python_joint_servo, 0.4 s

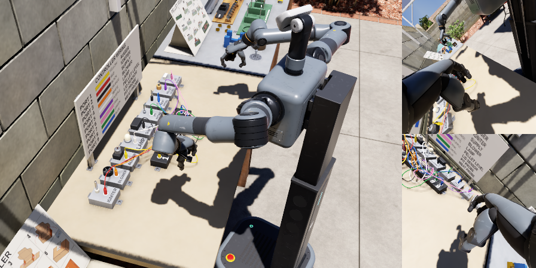R joints -33 88 23 135 77 -48 13, 453 -333 214, 0 0 -100, 91 42 0, 38, tips 17 9 115, 27 84 117, 6 44 75, -13 41 66. L joints 56 136 -76 137 158 -58 -98, 283 330 216, 1 -13 -99, -11 99 -13, 60, tips 17 -9 124, 27 -85 124, 6 -85 125, -13 -40 66. Torso joints 743. Base. Camera -343 1288 1361, 38 -64 -66, -85 -53 3
right.servo_j([-0.569, 1.530, 0.404, 2.356, 1.347, -0.837, 0.228])
right.gripper.move(0.038)
right.move_thumb(0.017, 0.009, 0.115)
right.move_index(0.027, 0.084, 0.117)
right.move_middle(0.006, 0.044, 0.075)
right.move_ring(-0.013, 0.041, 0.066)
left.servo_j([0.972, 2.377, -1.334, 2.394, 2.763, -1.006, -1.714])
left.gripper.move(0.060)
left.move_thumb(0.017, -0.009, 0.124)
left.move_index(0.027, -0.085, 0.124)
left.move_middle(0.006, -0.085, 0.125)
left.move_ring(-0.013, -0.040, 0.066)
torso.move(0.743)
base.move(0.000, 0.000, 0.000)

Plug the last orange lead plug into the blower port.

finish()
